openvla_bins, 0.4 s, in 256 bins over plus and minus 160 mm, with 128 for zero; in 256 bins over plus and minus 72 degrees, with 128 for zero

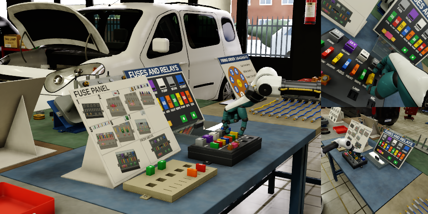R 266 87 1590, -1 98 20, -84 -12 53, 23, tips 15 21 124, 15 72 125, 7 45 64, -10 41 57, -22 41 52. Base. Camera 457, 1 -98 -19

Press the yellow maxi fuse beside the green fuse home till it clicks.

135 117 121 123 130 122 67 128 129 128 128 128 128 128 127 134 128 128 131 129 127 131 128 128 128
